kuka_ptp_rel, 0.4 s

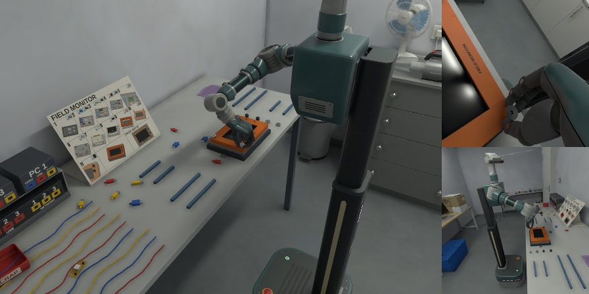R joints 64 24 -97 94 89 -101 -135, 360 -60 870, 1 0 -100, -87 -50 -1, 15, tips 15 32 125, 24 62 126, 6 62 126, -11 43 56, -22 42 51. Torso joints 802. Base. Camera -233 1048 1715, 44 -70 -57, -85 -52 -2

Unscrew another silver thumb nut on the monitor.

PTP_REL {A1 -5.40, A2 10.18, A3 8.88, A4 1.26, A5 7.81, A6 14.52, A7 26.88}
GRIP(25.1)
SET_thumb({thumb_x -0.3, thumb_y -6.0, thumb_z 0.0})
SET_index({index_x 0.3, index_y 6.3, index_z 0.3})
SET_middle({middle_x -0.1, middle_y 5.6, middle_z 0.3})
